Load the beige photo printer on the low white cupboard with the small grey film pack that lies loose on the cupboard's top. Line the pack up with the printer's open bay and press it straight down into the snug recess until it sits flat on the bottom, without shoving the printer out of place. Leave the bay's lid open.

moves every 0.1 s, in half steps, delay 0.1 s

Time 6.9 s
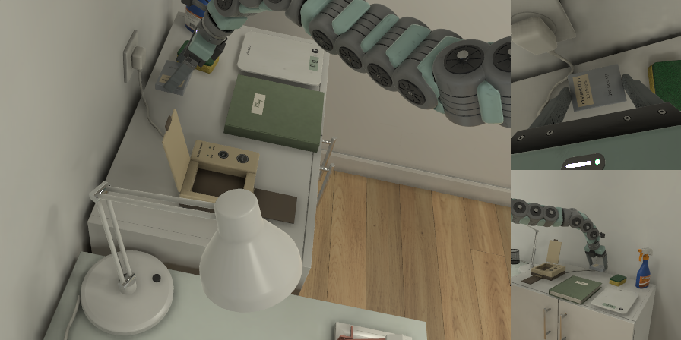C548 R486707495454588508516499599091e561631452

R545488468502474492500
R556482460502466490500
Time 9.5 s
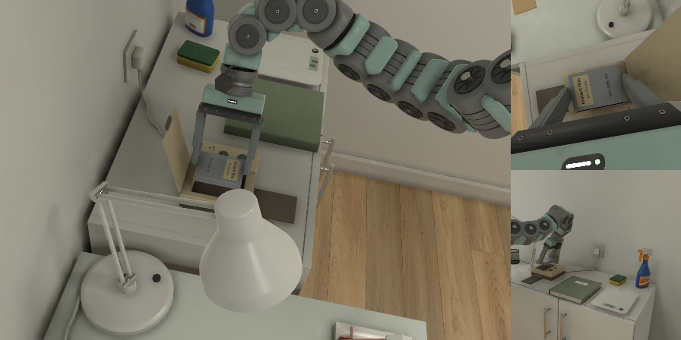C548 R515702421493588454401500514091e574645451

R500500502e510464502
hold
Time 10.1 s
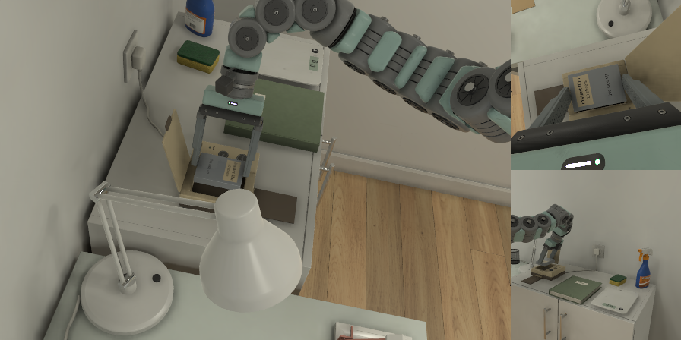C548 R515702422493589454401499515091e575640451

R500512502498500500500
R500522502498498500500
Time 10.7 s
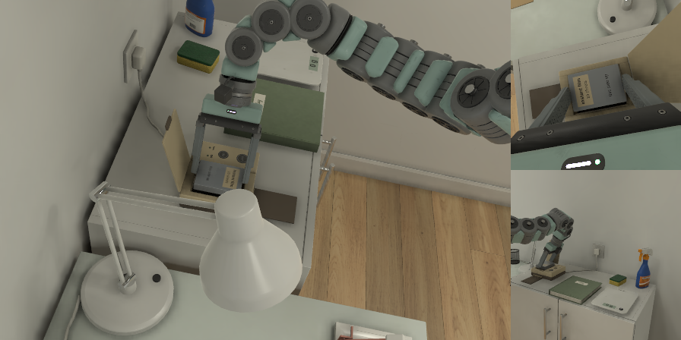C548 R515708422493588453401500514091e574643450

R500514500500500500508
hold
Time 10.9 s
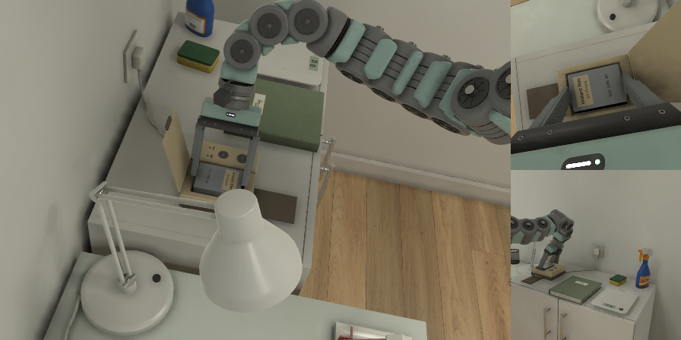C548 R515710422494588453401500514091e574644449

hold
hold
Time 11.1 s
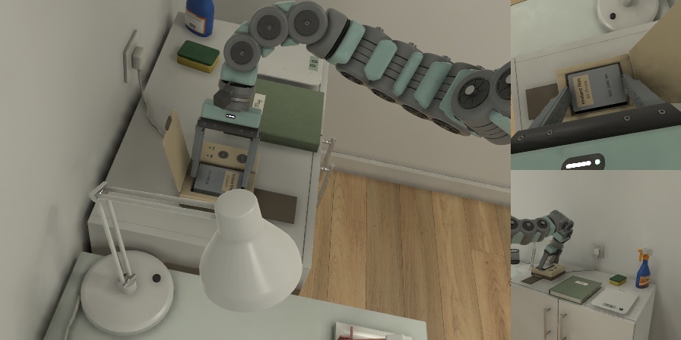C548 R515710422493588453401500514101e574645449

hold
hold
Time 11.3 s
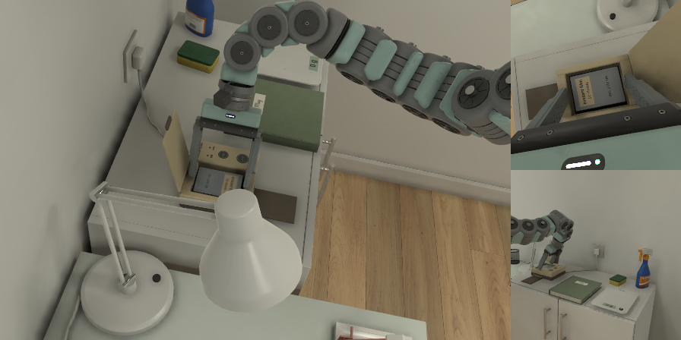C548 R515710422493588453401500514099e574645449

hold
R500500500500500500467
hold
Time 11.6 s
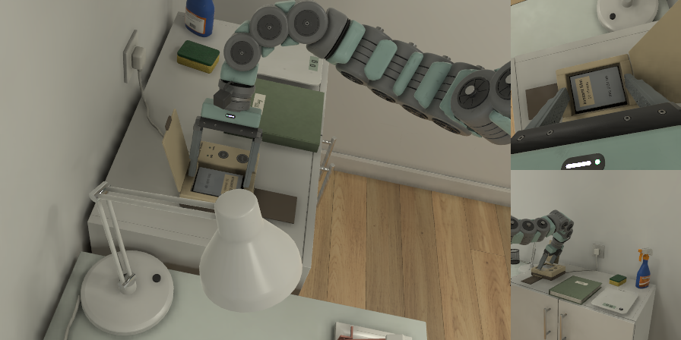C548 R515710422493588453401500514099e574645449

hold
hold
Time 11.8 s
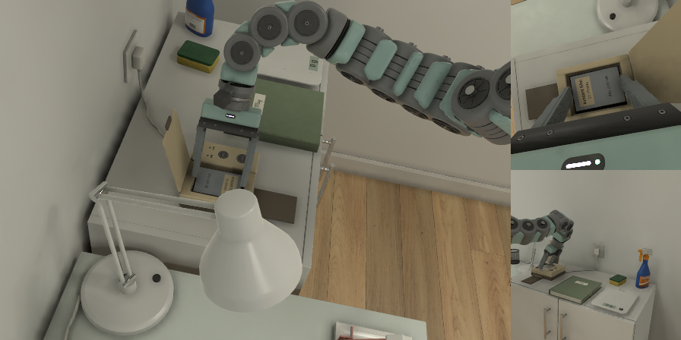C548 R515710422493588453401500514077e574645449

hold
hold
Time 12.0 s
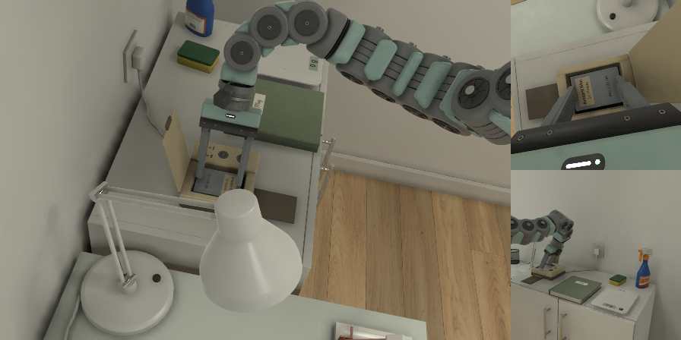C548 R515710422493588453401500514066e574645449

R500502500
R500510500
R500512500
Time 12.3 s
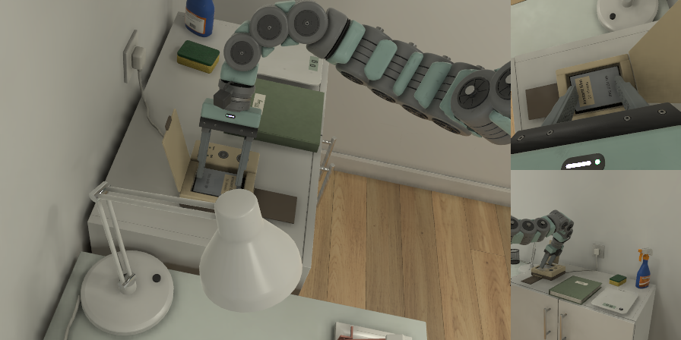C548 R515710422493588453401500514066e574645449

hold
hold
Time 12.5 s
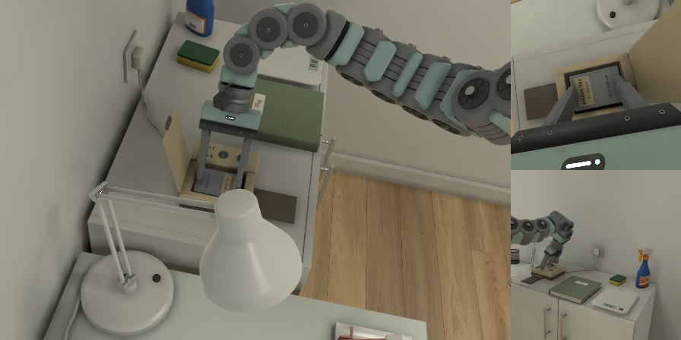C548 R515712422493588453401500514066e574645449

hold
R500482500
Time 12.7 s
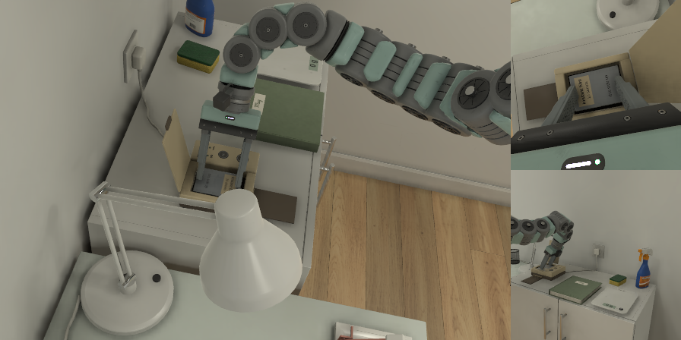C548 R515712422493588453401500514066e574645449

R504458498500500500540
R516436499500500500540
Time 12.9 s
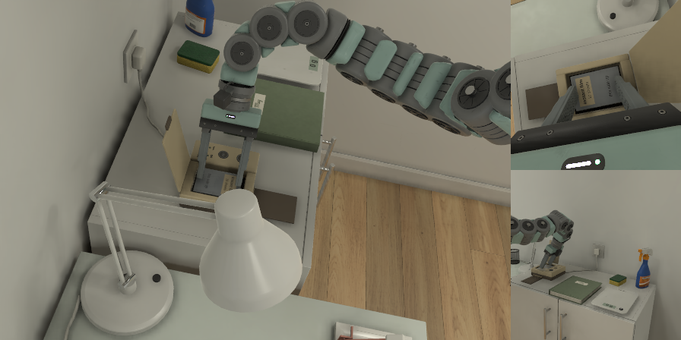C548 R515707422493588453401500514066e575644450

R530432497500500500540
R536442496500500498540
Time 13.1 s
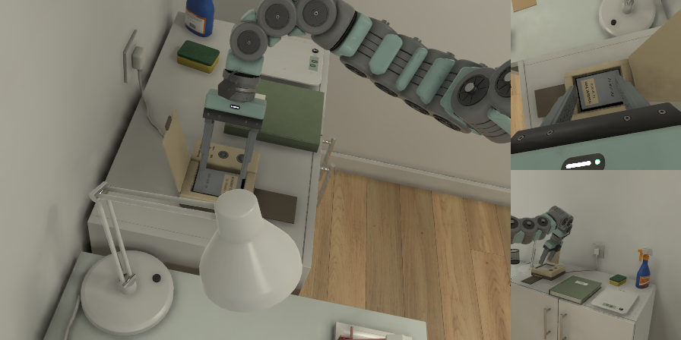C548 R518700422493588454401499514077e578641453

R532458493498500498533
R518476497
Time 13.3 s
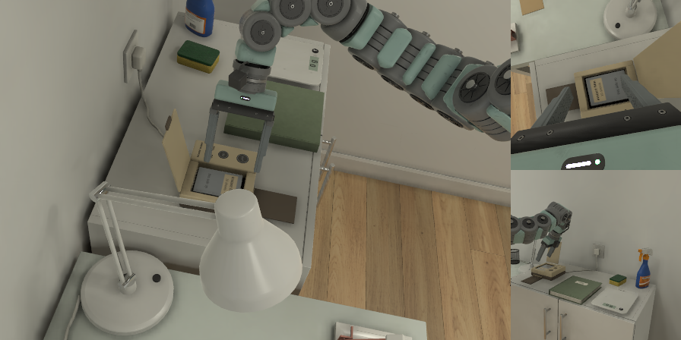C548 R521696421493589454401500514091e579639454

hold
hold
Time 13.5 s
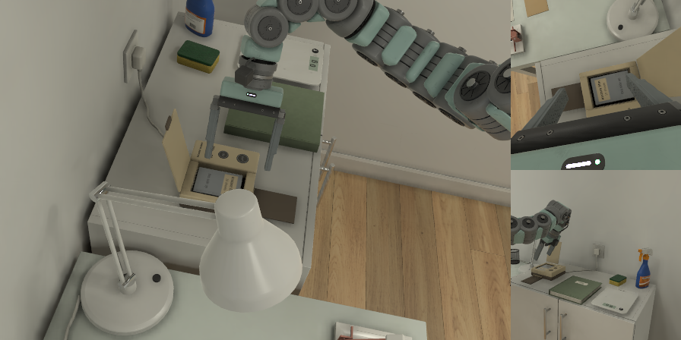C548 R523694421493588454401500514109e581638456

hold
hold
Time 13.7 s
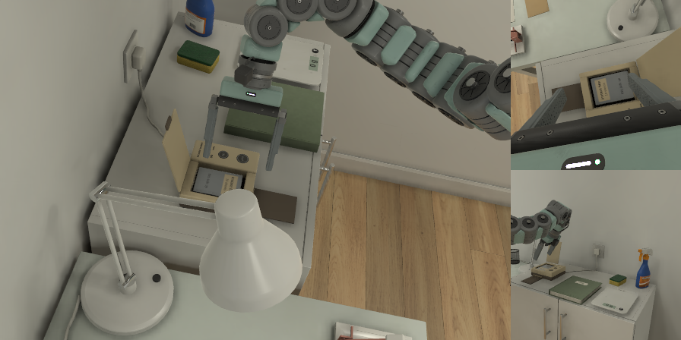C548 R523694421493588453401500514110e581638456

hold
hold
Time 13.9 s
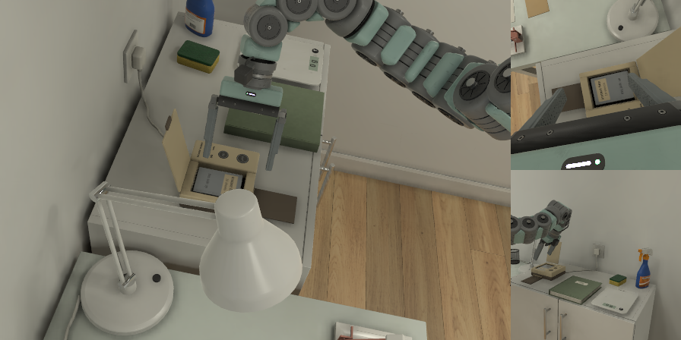C548 R523694421494588453401500514110e581638456

hold
hold
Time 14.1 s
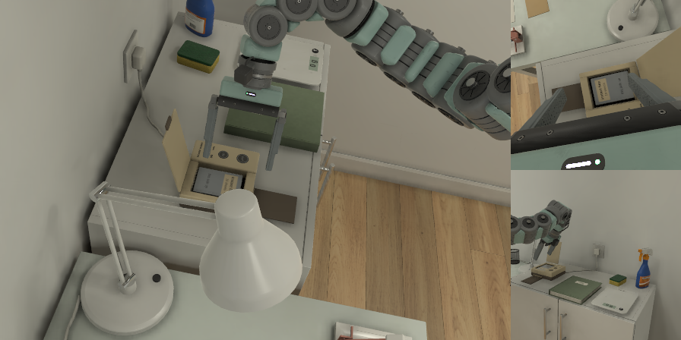C548 R523694421494588453401500514110e581638456

hold
hold
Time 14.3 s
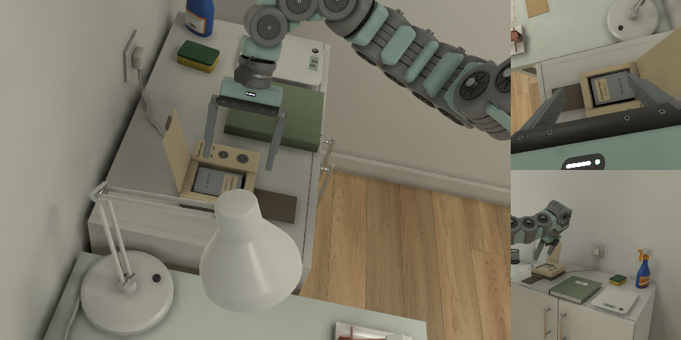C548 R523694421494588453401500514110e581638456

done
